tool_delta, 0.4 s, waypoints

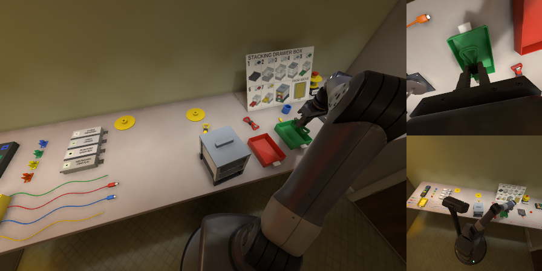R 450 512 492, -4 99 13, -96 0 -29, 19. Base. Camera 613, 0 77 64, 100 0 0

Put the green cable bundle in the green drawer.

R505500540500500500498
